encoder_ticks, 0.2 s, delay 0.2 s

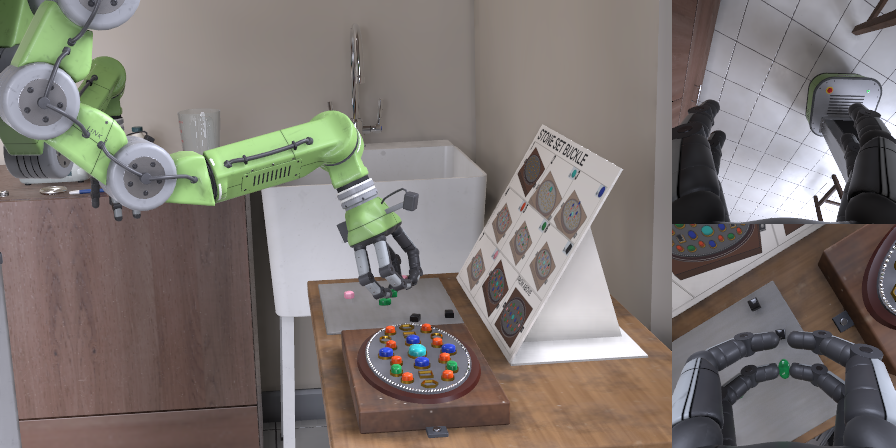R joints 4 -32 67 63 130 100 -70, 489 -308 51, 25 -34 -91, -82 -58 -1, 7, tips 18 -12 131, 18 11 131, -18 13 132, -18 -13 132. L joints 49 -35 61 88 61 -149 102, 277 427 86, 0 0 -100, 0 -100 0, 126, tips 18 74 147, 18 -74 147, -18 -74 147, -18 74 147. Torso joints 778. Base. Camera -367 -1688 541, 46 86 -23, 87 -48 -4
2096,1688,2816,2768,3533,3181,1250,7,18,-12,131,18,11,131,-18,13,132,-18,-13,132,2609,1644,2740,3048,2744,350,3207,126,18,74,147,18,-74,147,-18,-74,147,-18,74,147,778,0,0,2048

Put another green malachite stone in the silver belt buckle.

2159,1703,2845,2753,3448,3283,1314,7,18,-12,131,18,11,131,-18,9,130,-18,-10,130,2610,1644,2740,3048,2744,349,3207,126,18,74,147,18,-74,147,-18,-74,147,-18,74,147,778,0,0,2048
